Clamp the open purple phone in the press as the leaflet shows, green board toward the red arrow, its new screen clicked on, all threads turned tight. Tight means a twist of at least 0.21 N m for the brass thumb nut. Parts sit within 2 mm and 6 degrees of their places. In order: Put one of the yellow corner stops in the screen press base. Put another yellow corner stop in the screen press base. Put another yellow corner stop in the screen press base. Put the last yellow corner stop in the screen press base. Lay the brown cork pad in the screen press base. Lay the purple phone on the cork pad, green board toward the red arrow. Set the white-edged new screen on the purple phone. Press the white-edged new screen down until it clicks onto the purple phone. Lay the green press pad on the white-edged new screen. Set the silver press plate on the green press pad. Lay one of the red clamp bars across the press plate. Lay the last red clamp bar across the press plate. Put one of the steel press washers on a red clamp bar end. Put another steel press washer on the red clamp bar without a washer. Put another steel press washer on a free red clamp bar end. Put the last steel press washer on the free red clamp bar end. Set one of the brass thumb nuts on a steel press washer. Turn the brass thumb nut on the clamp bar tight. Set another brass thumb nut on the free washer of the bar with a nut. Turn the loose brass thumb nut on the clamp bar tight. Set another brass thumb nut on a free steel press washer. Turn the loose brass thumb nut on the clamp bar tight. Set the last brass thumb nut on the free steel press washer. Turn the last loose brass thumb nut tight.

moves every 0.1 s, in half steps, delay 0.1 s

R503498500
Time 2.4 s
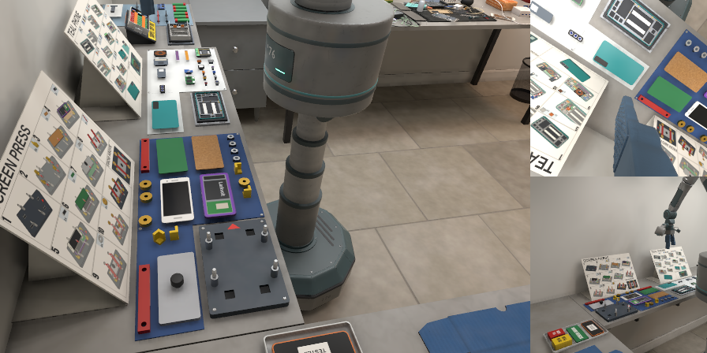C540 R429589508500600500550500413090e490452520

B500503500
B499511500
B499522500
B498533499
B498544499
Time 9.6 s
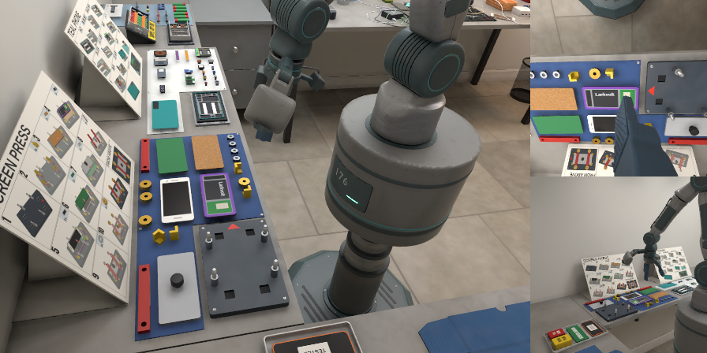C540 R505619420483598502489501401090e575487449

R502540501e500544500
R502542501e500544500
R502542501e500544500
R503544500e498544499
R503540500e500544500
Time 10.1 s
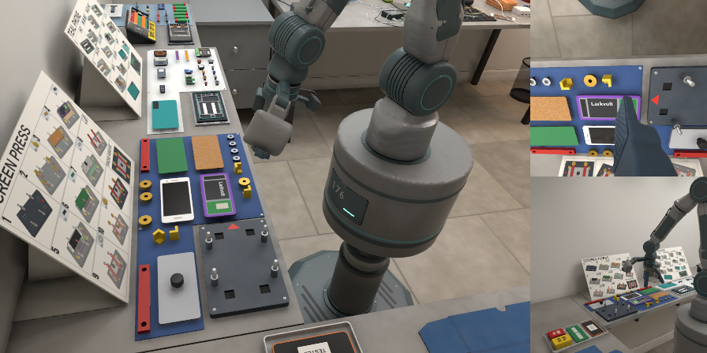C540 R505631420483598502489500401090e575498449

R502534501e505542504
R502524501e509538505
R502516501e506526502
hold
hold
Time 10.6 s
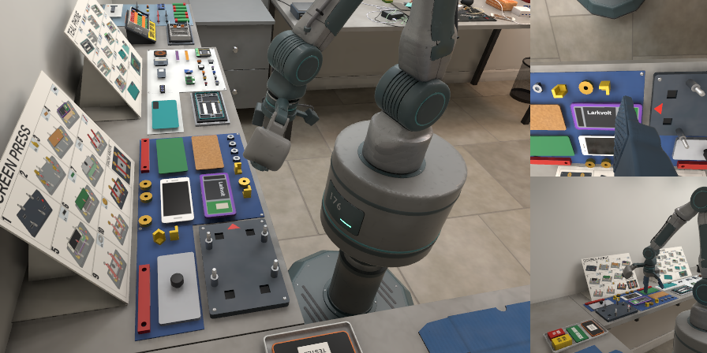C540 R505638420483598502489500401090e577508450

hold
hold
hold
R496506512498514499500
R486516527498532496493
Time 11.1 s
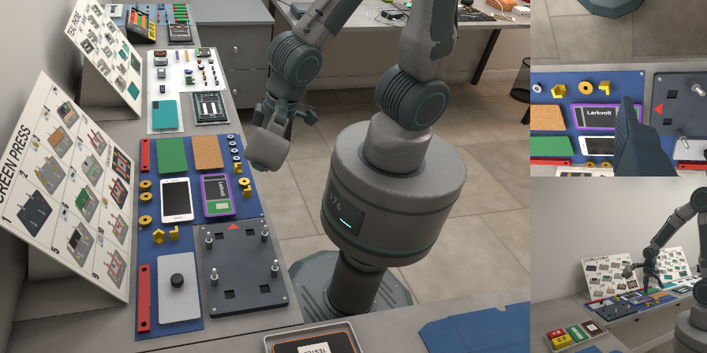C540 R505638420483598502489500401090e577508449

R474528553496560492500
R463540573496584489474
R458548586493600489500
R455552589490604490474
R457550583491598493500
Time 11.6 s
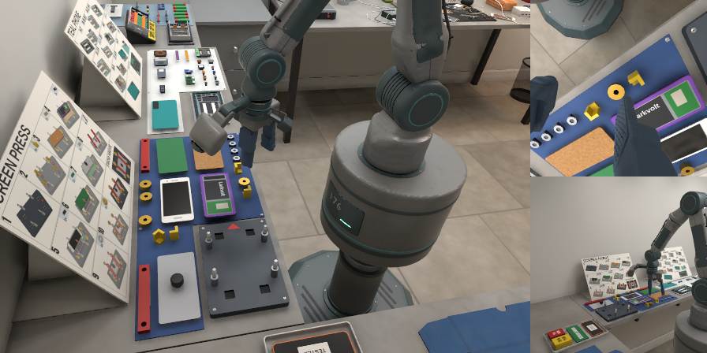C540 R496648436494600505430499429060e563511448

R464546571491584495472
R477534548494556498500
R489522527497530500500
R497510508502512501500
R500502500502504501500
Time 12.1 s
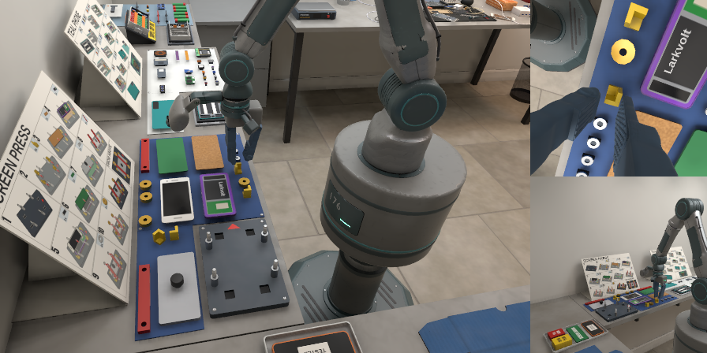C540 R489657449500600499403500475022e547517454

hold
hold
R502504501
R501510498500498500500
R501520498
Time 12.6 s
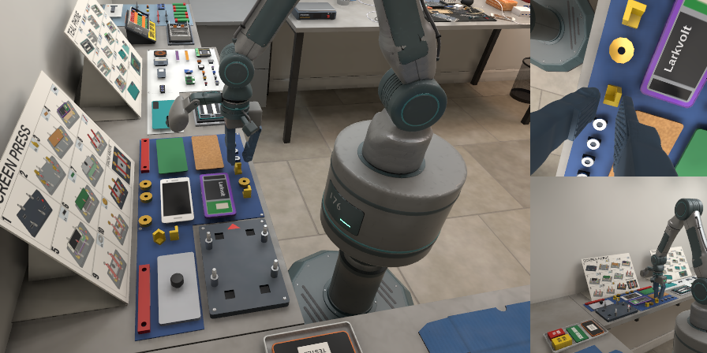C540 R488658449500600500403500476022e546517453

R501526498
R503522500
R503514500
R503504500
hold
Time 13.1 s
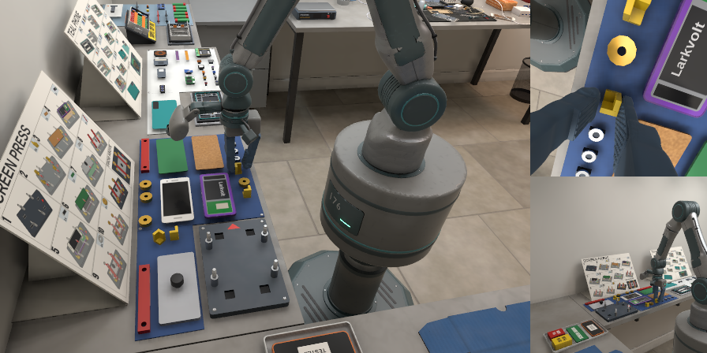C540 R488664449500600500403500475022e541520453

hold
R503498500500500500490
hold
hold
hold
hold
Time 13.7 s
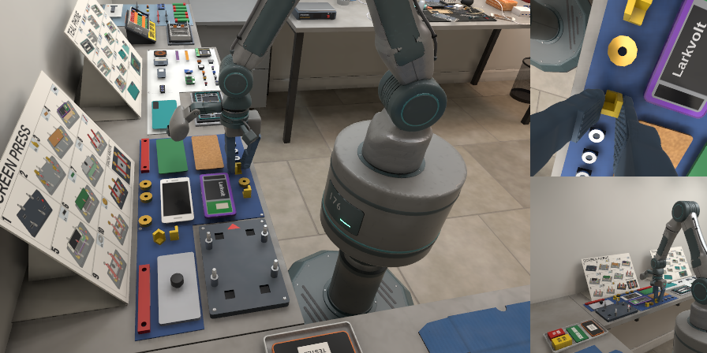C540 R488664449500600500403500475017e541520453

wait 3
R503486500
R502474497
R499462482
R495458461
R492466433500502500500
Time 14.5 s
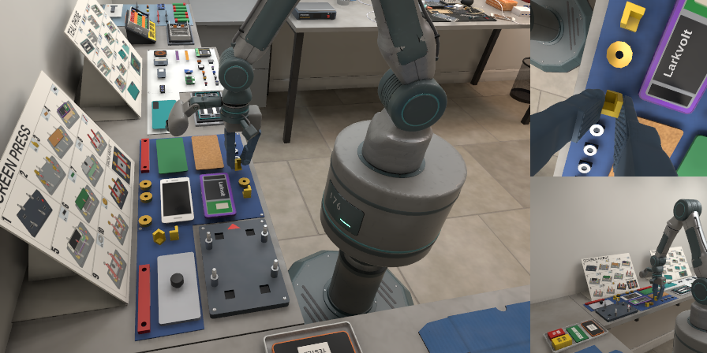C540 R488658447500600500403500475017e544518453

R489478410
R487492393
R485496386499502502500
R485500384
R485498384
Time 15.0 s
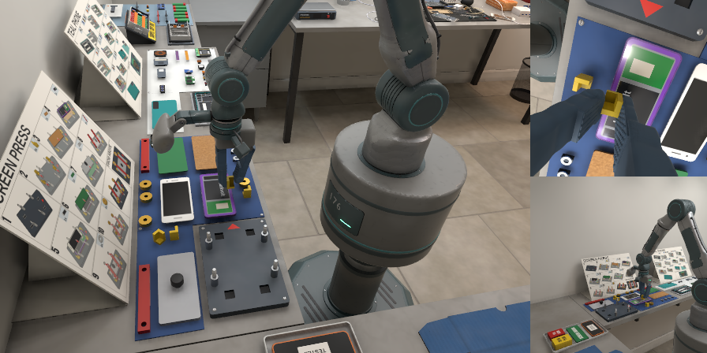C540 R485655422499600501403500477017e545518443

R486502385
R486504392499502502500
R489512410
R492518433
R497520462
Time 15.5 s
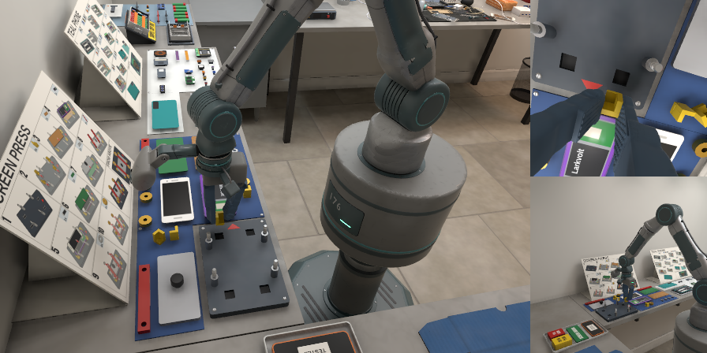C540 R482657395499600501402499478017e541524429

R498516483
R501510498
hold
R502498501499500502500
hold
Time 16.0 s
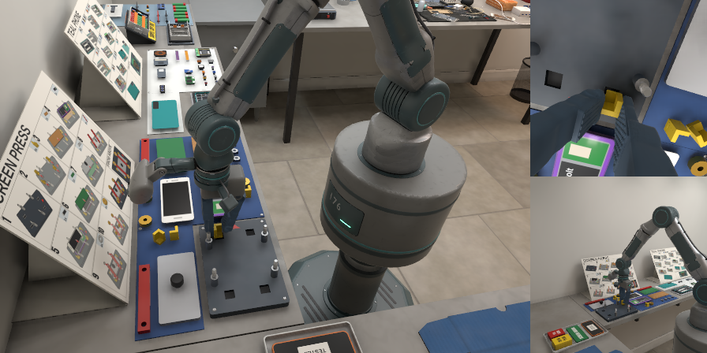C540 R482660392499600500402499478017e539527426

hold
R503498500
R504500501
R506502499
R504506501
R503508500
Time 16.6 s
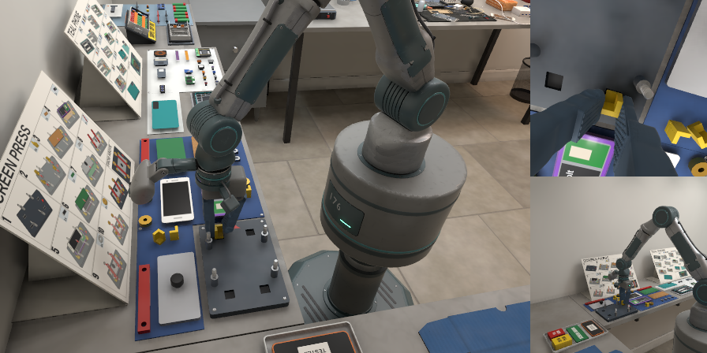C540 R482661391498600500402498478017e539526425

R502510501
R500506500499500502500
hold
hold
R500498500500500500510
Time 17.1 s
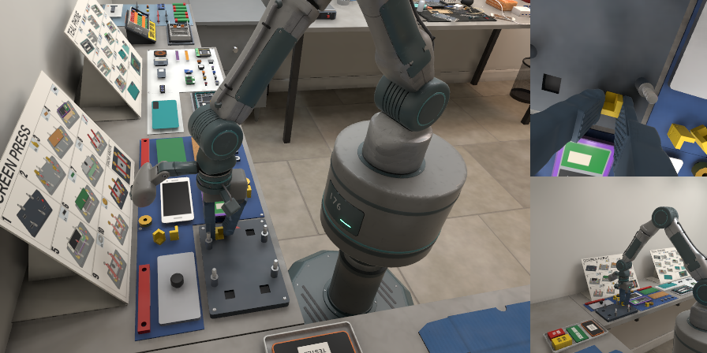C540 R482662391498600500402498478017e538527425

R502498501500500500505
hold
hold
R502496501
hold
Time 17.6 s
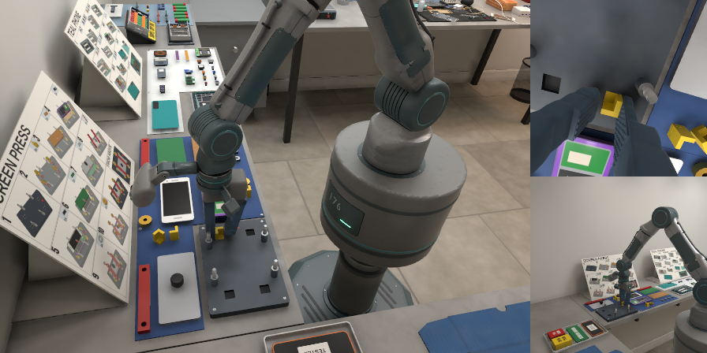C540 R482662391498600500402498478022e538527425

hold
R500498500
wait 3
R502486501
R499470502500496500500
R493454499500482500500
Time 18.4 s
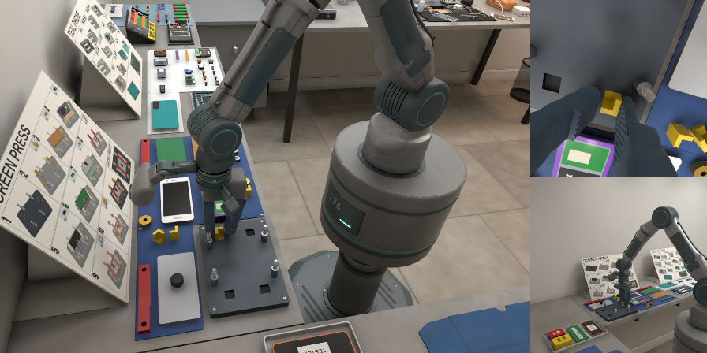C540 R482661391498600500402498478022e538527425

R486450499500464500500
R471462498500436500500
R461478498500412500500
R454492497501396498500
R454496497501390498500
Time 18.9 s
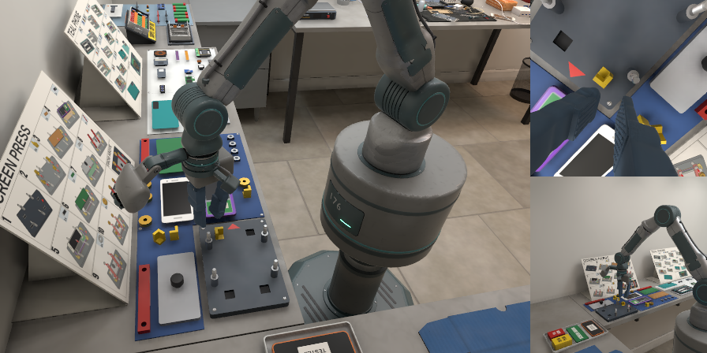C540 R475652391499600499426498432022e540525427

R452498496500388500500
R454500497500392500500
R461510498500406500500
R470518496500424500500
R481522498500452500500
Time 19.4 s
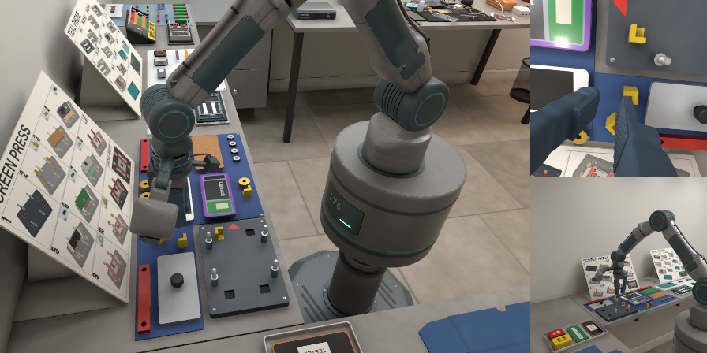C540 R464654389500600500509500400022e532531426

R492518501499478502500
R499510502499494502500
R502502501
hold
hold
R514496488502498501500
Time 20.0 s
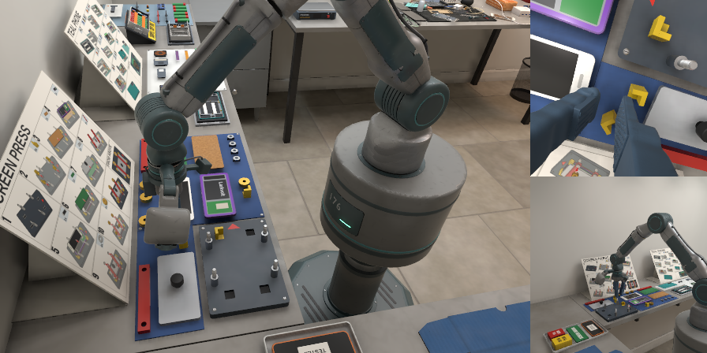C540 R462657389500600499525499403022e529534425

R527496478502496501500
R536496470500494500500
R533498475500494500500
R521496483
hold
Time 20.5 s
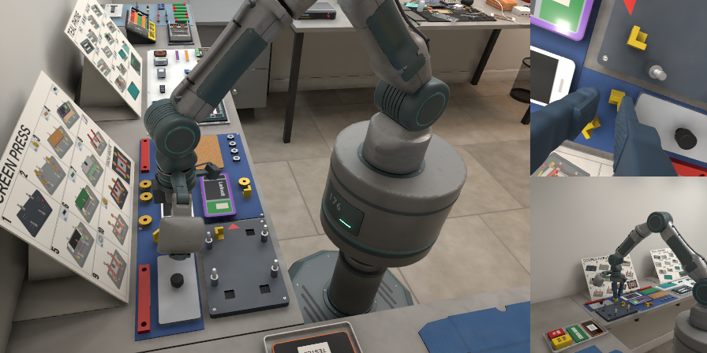C540 R468657384500600500528500404022e532533422

hold
hold
hold
R502506501
R502514501
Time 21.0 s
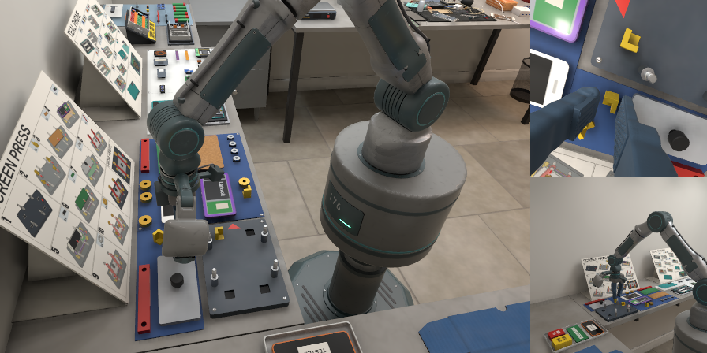C540 R469657383500600500529500404022e532533422

R502522501
R502526501
R502522501
R502514501
hold
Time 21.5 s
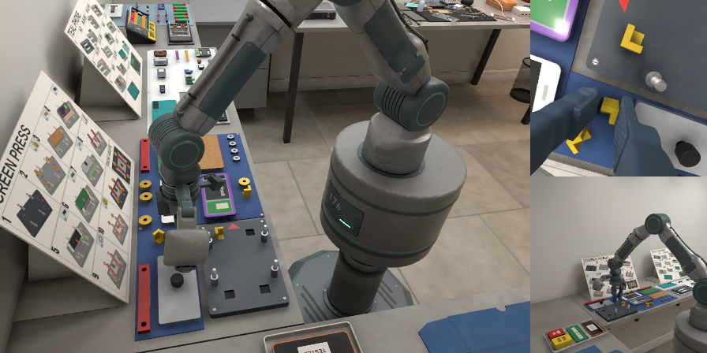C540 R468663383500600500529500404022e530535420

hold
hold
R500498503500500500490
hold
hold
hold
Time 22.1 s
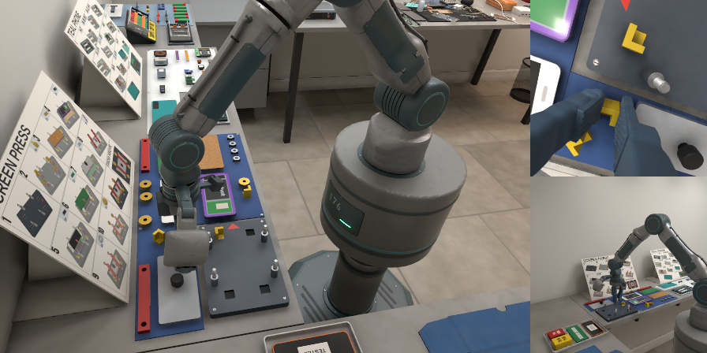C540 R468664384500600500529500404017e530535420

hold
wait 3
R503484500
R503468500
R506442502500494500500
R513428506500484500500
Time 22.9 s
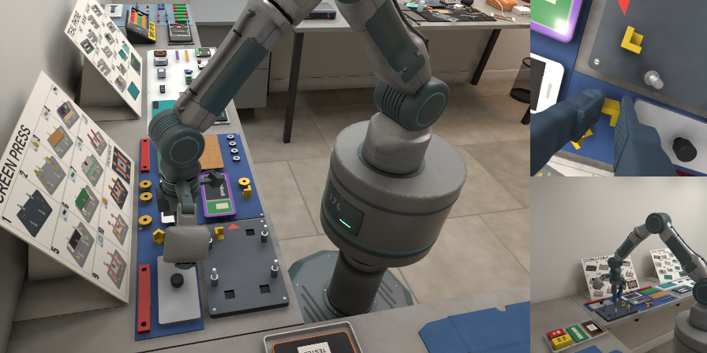C540 R469660384500600500529500404017e531534421

R534434512498460499500
R555454518500436497500
R573476524501414498500
R580490527501402498500
R586496530500396497500
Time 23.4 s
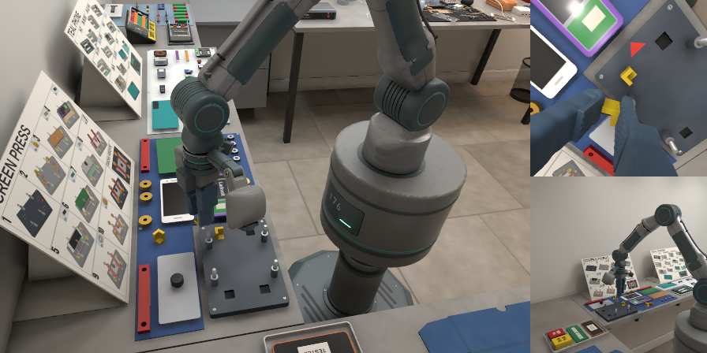C540 R480648388500600500573500431017e542524427

R586498530500396497500
R582506529501402498500
R573518524501412498500
R552538518501436498500
R533552513501462498500
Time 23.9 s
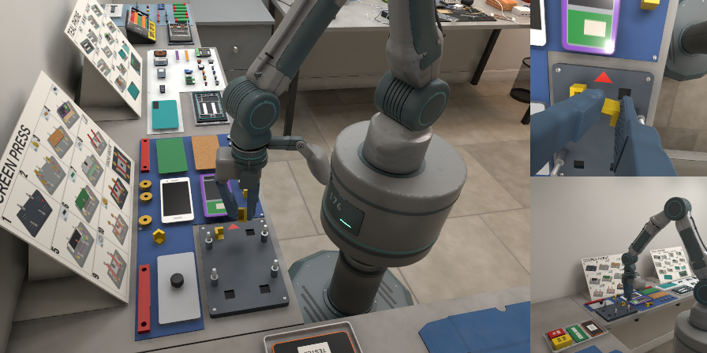C540 R500650395501600500600499510017e553517432

R515548507501482498500
R506532502
R502514501
hold
hold
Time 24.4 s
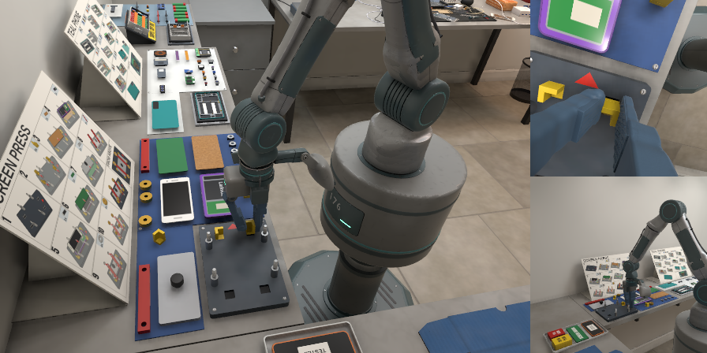C540 R503660396502600501598498521017e549520428

hold
hold
hold
R500498500
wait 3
R502500501
R503502502499500502500
R503506502
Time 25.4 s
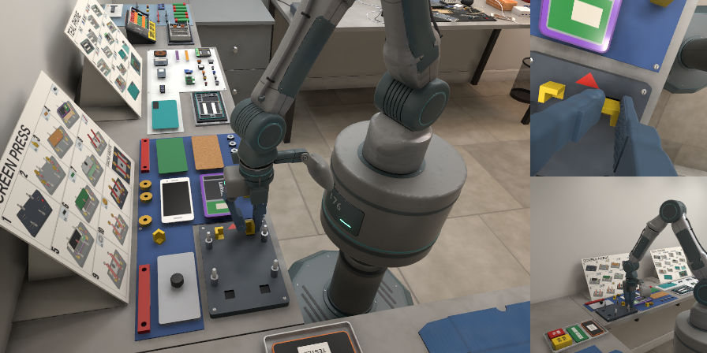C540 R503660396502600501598498521017e549520428

R503508502
R502510501
R502510501
hold
hold
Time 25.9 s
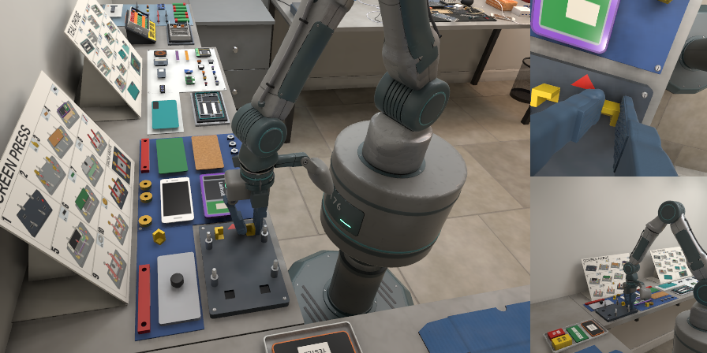C540 R503663396501600501598499521017e548521427

R500498503500500500510
R500498503500500500505
hold
R502498501
hold
hold
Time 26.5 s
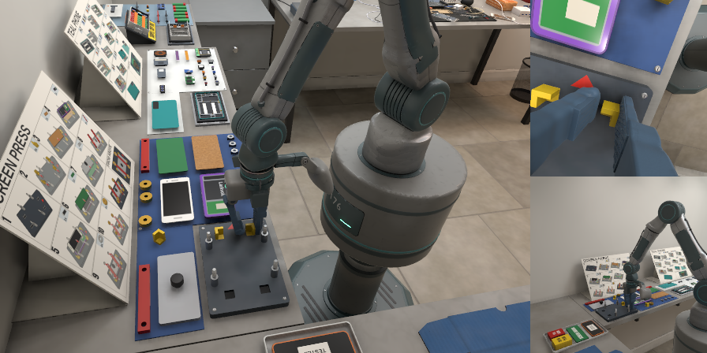C540 R503663396501600501598499521022e548521427

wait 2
R502486501
R502474501
R501454508
R501440521
R499440550
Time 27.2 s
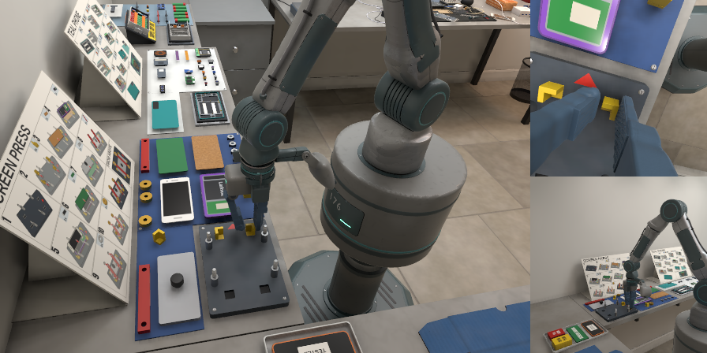C540 R503658396501600501598499521022e551519430

R498456577
R495480600499500502500
R495502610
R497522594
R498534567
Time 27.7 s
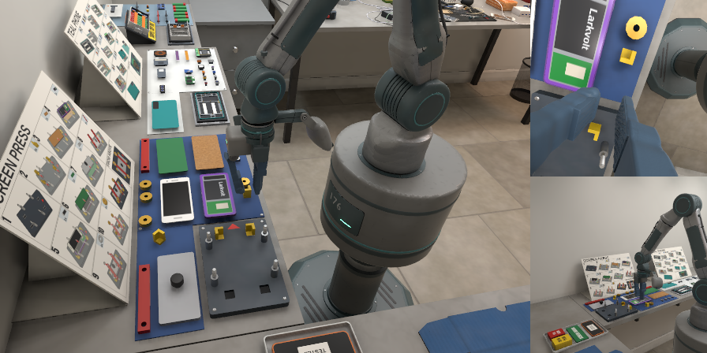C540 R502649416500600499598500521022e558513442

R498534534
R502526514
R503514502
hold
hold
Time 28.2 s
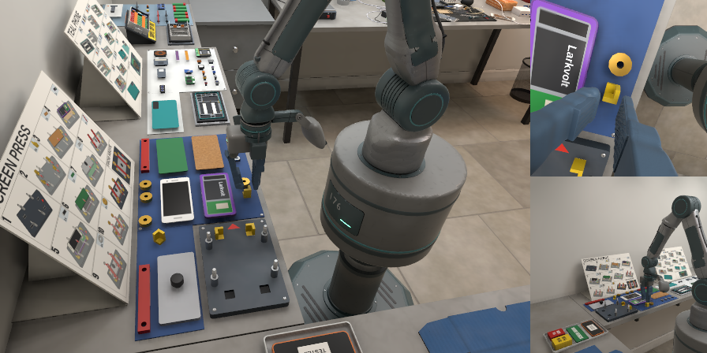C540 R501657425501600500598500521022e553515444

hold
R499504502
R499512502500498500500
R499522502
R500528503
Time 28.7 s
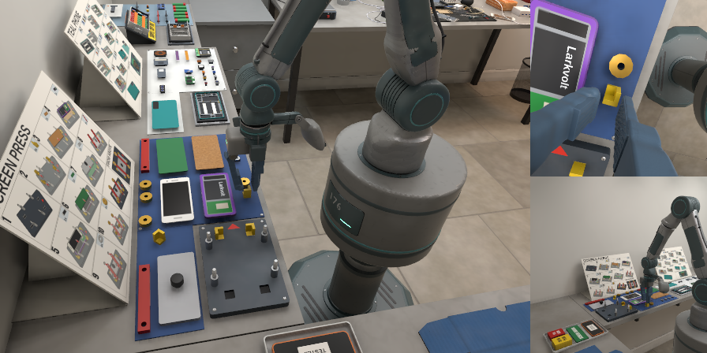C540 R500658426500600500598500522022e551516443

R502526501
R502516501
hold
hold
R500498500
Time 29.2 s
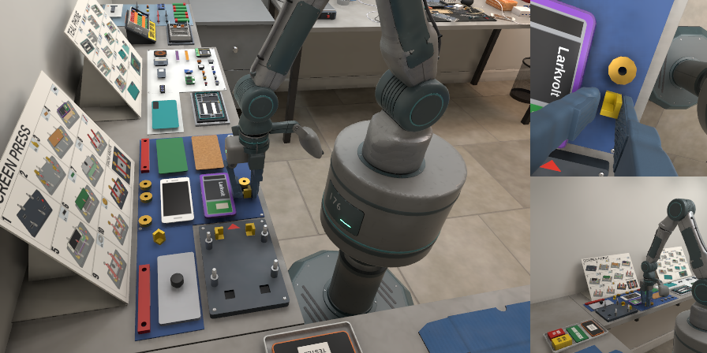C540 R500664426501600500597499522022e547518442

R500498500500500500490
hold
hold
hold
hold
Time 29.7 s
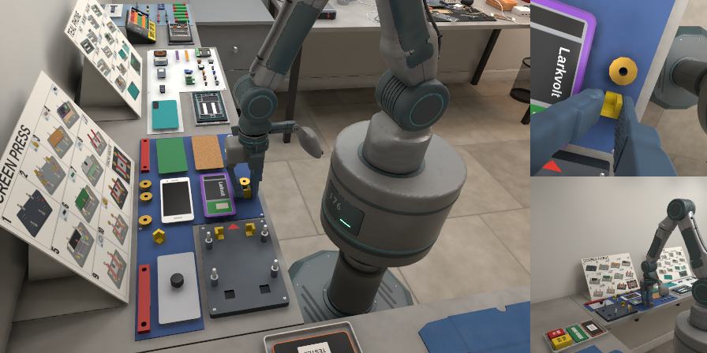C540 R500664426501600500597499522017e546518442

hold
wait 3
R503484500
R501464498
R501434498
R499414492
